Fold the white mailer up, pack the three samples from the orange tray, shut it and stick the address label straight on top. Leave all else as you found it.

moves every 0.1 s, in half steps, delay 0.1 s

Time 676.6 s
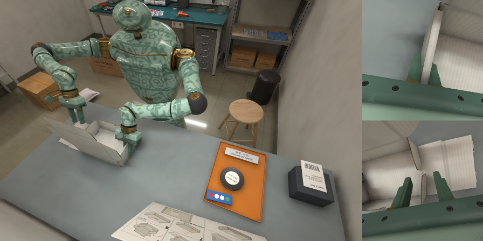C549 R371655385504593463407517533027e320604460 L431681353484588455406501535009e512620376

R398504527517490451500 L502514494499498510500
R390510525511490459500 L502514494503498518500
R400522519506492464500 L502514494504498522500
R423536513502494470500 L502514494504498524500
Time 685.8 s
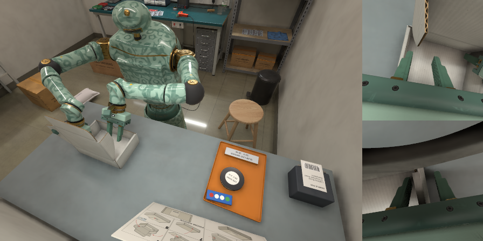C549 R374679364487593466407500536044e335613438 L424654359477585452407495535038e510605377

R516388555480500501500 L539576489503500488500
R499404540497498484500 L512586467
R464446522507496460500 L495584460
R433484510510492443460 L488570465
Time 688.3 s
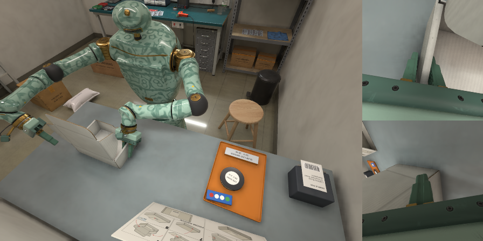C549 R359658355563574475431567526000e332622441 L431680353482587454408501538019e513621376

L495506486
R502498504 L498512494
R509500517500504500500 L500514498
R518502531502506500500
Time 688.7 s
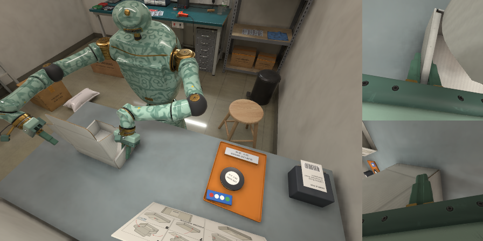C549 R360657355563574475431567526000e332622441 L430680350482587454408501539009e512622376

R521502544
R523502548500502500500
R525502544496504502500
R529500538490510505500
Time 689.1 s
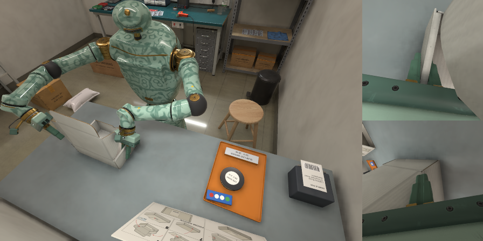C549 R364657363561574473431567528000e325623451 L430680350482587454408501538009e512622376

R538498527485516511500
R545496515485518517500
R550492501482520525500
R551488489482522535500
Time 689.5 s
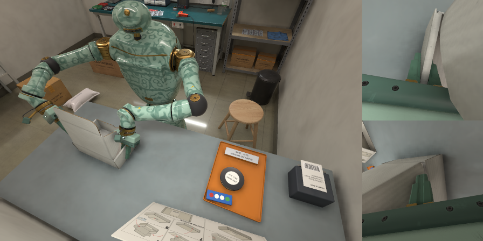C549 R370657369551575459429564529000e319623461 L429680350481587455408501540009e513622376

R548484473483522549500
R543480459486518559500
R536478448492512562500
R524478443498506558500
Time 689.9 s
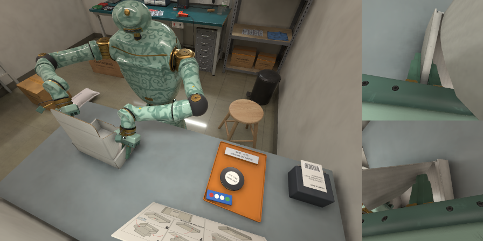C549 R380654364512581443414537535000e327611447 L430680350481587455408500539009e513622376

R510482445503504544500 L500514500498498496500
R499488450502502528500
R494494470501500514500
R498496494
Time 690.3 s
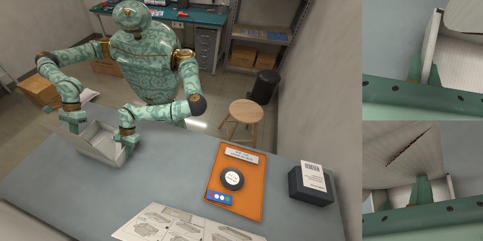C549 R382651355489582444408513538000e337605438 L429680350482587454408501538009e512622376

R515488539502500504500
R533476578506496506500
R540454591507484515500
R543434579508470523540
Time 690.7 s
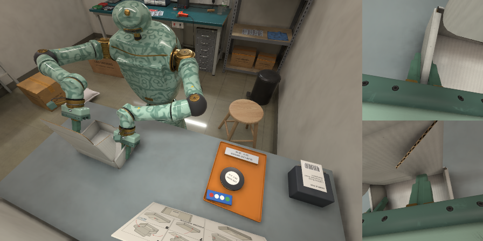C549 R385648362486582445407508536000e337601439 L429680350482587454408501538009e512622376

R536426559512462531540
R527428538512456533540
R519434519512452535540
R512438505512450537540
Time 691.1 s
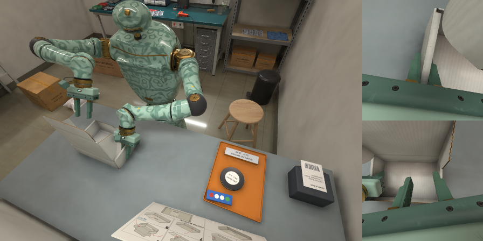C549 R393632376483583446401484507055e340587442 L429680350482587454408501538009e512622376

R510440497512450537540
R507444492512450537530
R503448482512450537500
R500454472512450537500
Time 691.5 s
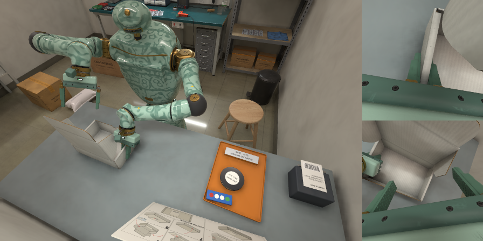C549 R395621375481582446411462474110e343583442 L429680350482587454408501538009e512622376

R497462460512450535500
R493468451514448533500
R491472449514448533500
R489480449512450531500
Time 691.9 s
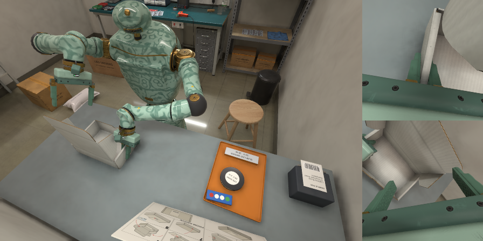C549 R394611366480582447444446437110e349585437 L429680350482587454408501538009e512622376

R487500449508464525500
R485524451503480514500
R485546453500492506500
R483556459
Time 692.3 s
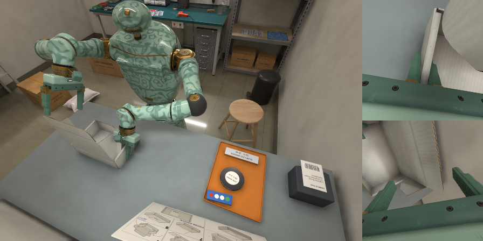C549 R392612357480583447468444424110e352589433 L429680350482587454408501538009e512622376

R490540473
hold
hold
hold
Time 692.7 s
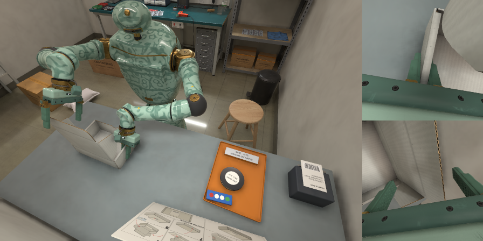C549 R390619352479582447469443424110e352595430 L429680350482587454408501538009e512622376

R500502500500500500460 L500508500
R500502502500500500460 L500504500
R500500504500500500460 L500502500
R500498504
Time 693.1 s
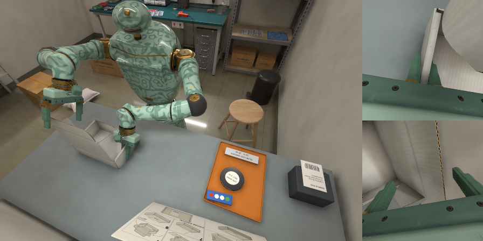C549 R390620352479582447469443424110e351596430 L429680350482587454408501538009e512622376

R502500504
R500502502498502502500
R495504490490502505460
R488508475477500508460
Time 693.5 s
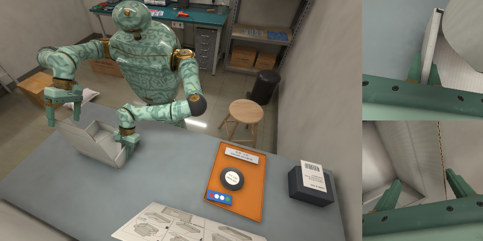C549 R390620353479582446469442425072e351595431 L429680350482587454408501538009e512622376

R482520465467500514460
R479534458463500516465
R477542452459500517500
R475534452453502519500 L502502500
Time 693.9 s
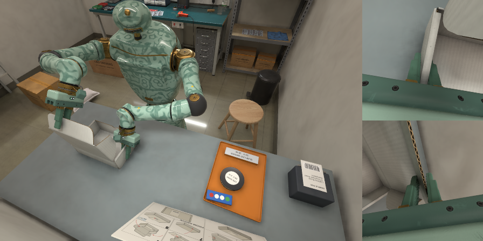C549 R388622346472566431475425439007e348601430 L429680350482587454407501538009e512622376

R477536458452502521500
R477542460457502519500
R478544466465502516500
R482540477473504512500
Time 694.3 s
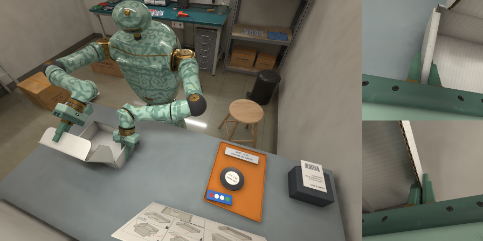C549 R384629337466534412487406468002e345613430 L429680350482587454407501537009e512622376

R487528489487504507500
R492518499498504502540
R494508506502502500540
R493506508504502498540 L502502502
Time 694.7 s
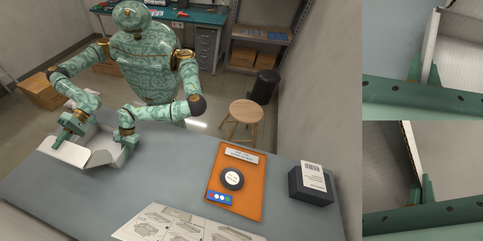C549 R383634333464520409493402482020e345619430 L429680350482587454407501537009e512622376

R498502504504502498515
hold
hold
R500504500
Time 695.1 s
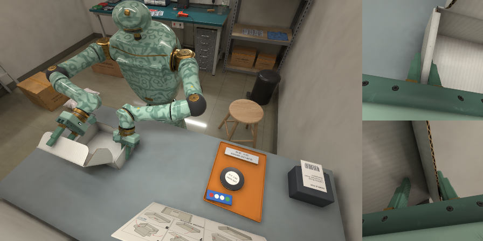C549 R382633334463521409492402481050e345619430 L429680350483587454407501537009e512622376

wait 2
R513484541e485492509
R522462584502498500500e473484520 Le500494500
R509444599506498498500e458476531
R488440593512498495500e455470537
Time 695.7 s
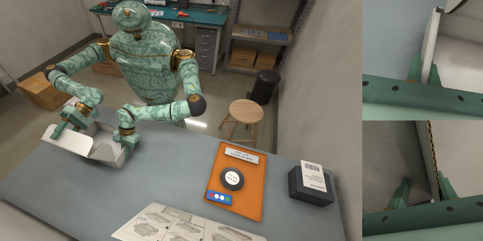C549 R385628345465522409492402480050e340616434 L429680350483587454407501537009e511621376

R464448588518500493500e447464549
R446458585523500492500 L504500502
R430482581531500488500 L516486503500496500500
R423504577539500485483 L532472504500492500500
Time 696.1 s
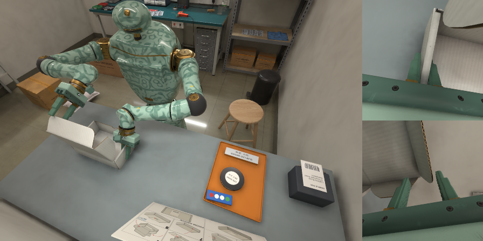C549 R378619361467534412488406469050e332611442 L430680350483587454407501537009e512621376

R417522577541502483500 L556472506500484500500
R416532579543502483500 L570482509500478500500
R422542579545500481500 L550492505500484500500
R434548580550500479500
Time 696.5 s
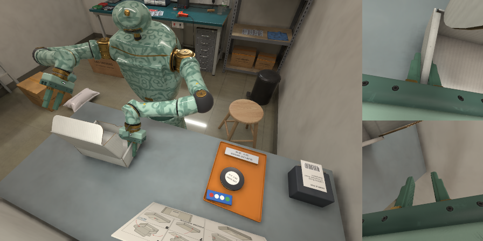C549 R361623377471560426478420444033e320608460 L440676351487587452404501528009e520617377

R448556585554500478500
R460562587558500476500
R466566588560500476500
R468568588560500476500
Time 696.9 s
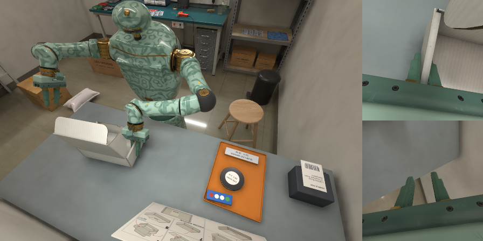C549 R349635394483587454468451419033e314608474 L442675351489587452403502525009e521617378

R470570588560500476500
R472564584556500478500
R482538553537500484500
R493514522
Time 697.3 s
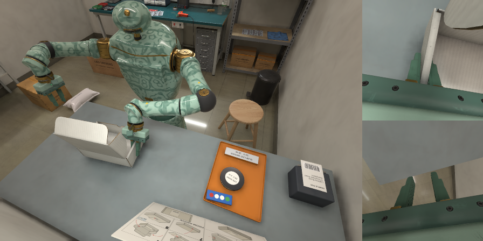C549 R342650414500600496463497407033e312610481 L442675351489587452403502525009e521617378

hold
hold
hold
hold
L502498504
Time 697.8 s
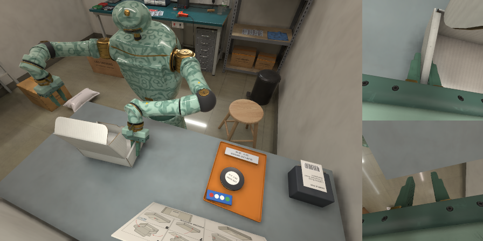C549 R341651415501600500463500407033e312610481 L442675351489587452403502525009e521617378

R502498504
hold
hold
L500498502
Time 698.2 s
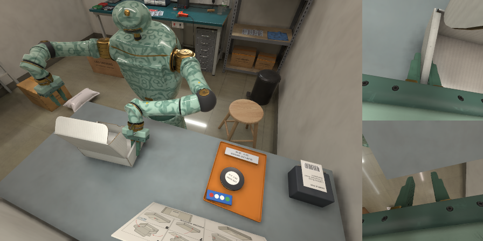C549 R341651415501600500463500407033e312610481 L442675351489587452403502525009e521617378

hold
B500503499
B498511498
B496523496
B494534494
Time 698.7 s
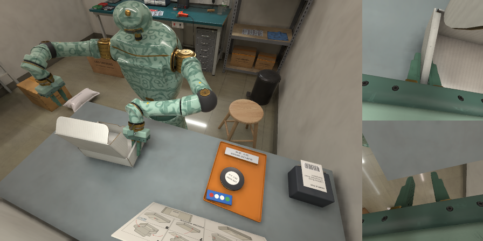C549 R343651415502600500463500407033e314610481 L444675351489587452403502526009e523617377

B493544492
B492551490
B492555489
B491556489
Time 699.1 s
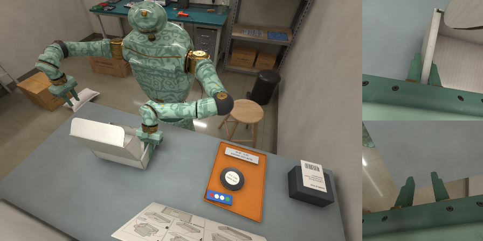C549 R361651414501600500460500408033e331610481 L460675347488587452404502528009e537617372

B491555490
B492550491
B494541492
B495531494
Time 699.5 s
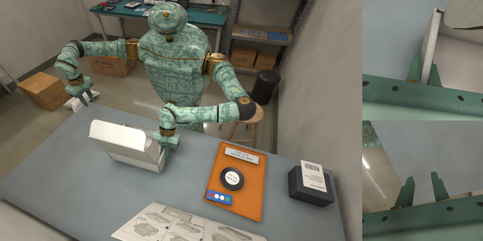C549 R381650412501600500458500409033e353610480 L478675343486587452405502531009e556617365

B497520496
R498500502
hold
B500501500
